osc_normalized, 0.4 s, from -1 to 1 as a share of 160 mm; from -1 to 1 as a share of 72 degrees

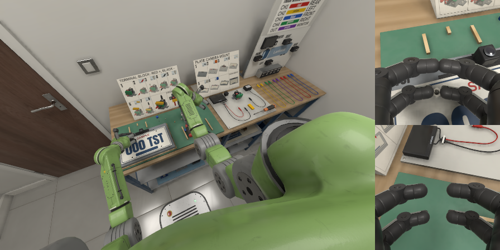R 621 -369 151, 17 -68 -71, -97 -24 1, 20, tips 19 -18 130, 18 18 131, -18 18 131, -18 -18 131. L 600 164 83, 74 -20 -64, -26 -97 1, 0, tips 18 8 130, 18 -5 130, -18 -12 130, -18 11 130. Base. Camera 99 -28 769, 52 -22 -82, -39 -92 0

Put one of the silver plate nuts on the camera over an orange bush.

[0.000, 0.000, 0.000, 0.000, 0.000, 0.000, 0.68, 0.000, 0.000, 0.000, 0.000, 0.000, 0.000, 0.000, 0.000, 0.000, 0.000, 0.000, 0.000, 0.013, -0.005, -0.038, 0.000, 0.000, 0.000, 1.00, 0.000, 0.000, 0.000, 0.000, 0.000, 0.000, 0.000, 0.000, 0.000, 0.000, 0.000, 0.000, 0.000, 0.000, 0.000]
